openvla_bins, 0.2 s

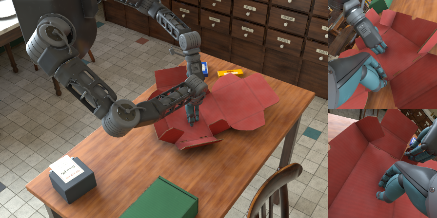R 114 52 1623, 8 90 42, -4 -42 91, 16, tips 15 30 124, 21 59 124, 5 63 124, -12 64 121. L 133 -85 1723, 8 62 78, -22 -76 62, 0, tips 15 -39 123, 21 -52 124, 4 -53 125, -13 -52 121. Base. Camera 1914, -5 -76 -65

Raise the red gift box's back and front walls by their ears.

128 128 128 128 128 128 93 128 128 128 128 130 128 128 128 128 128 128 128 117 132 129 137 152 107 0 128 129 129 128 129 128 128 128 128 128 128 128 128 128 128
